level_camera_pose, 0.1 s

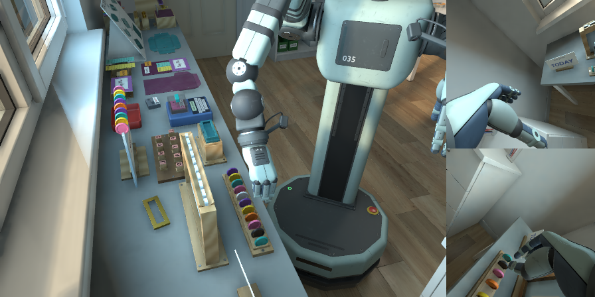R 77 537 516, 1 100 -5, 22 -5 -98, 2, tips 13 29 104, 13 50 105, 5 37 63, -9 33 55. L 340 323 447, 0 100 0, 39 0 92, 81, tips 13 10 103, 18 -89 104, 3 -89 105, -11 -90 102. Base. Camera 1395, -2 62 79, 100 3 0
R519634379501600495522495402002t500500500i500500500m500500500r500500500 L585581362500600500539500592081t500500500i500500500m500500500r500500500 B500500500

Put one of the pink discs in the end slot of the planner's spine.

R515643378501600495522495402002
